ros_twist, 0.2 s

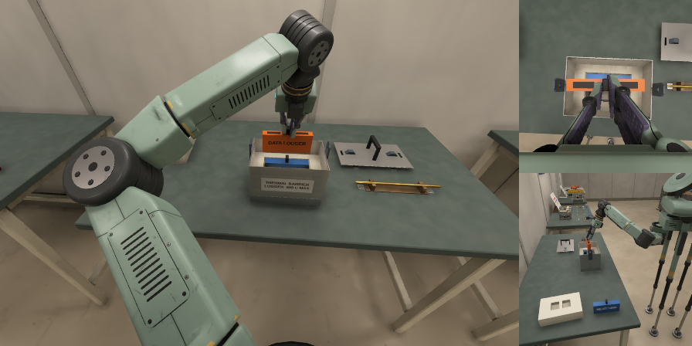R 757 149 231, 43 15 -89, 32 -95 -1, 10. Base. Camera 236 31 517, 71 28 -65, 36 -93 0

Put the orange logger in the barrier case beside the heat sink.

twist: {linear: {x: -0.002, y: -0.026, z: -0.120}, angular: {x: 0.00, y: 0.03, z: -0.12}}
gripper: {position: 0.000}
cmd_vel: {linear: {x: 0.000, y: 0.000}, angular: {z: 0.00}}
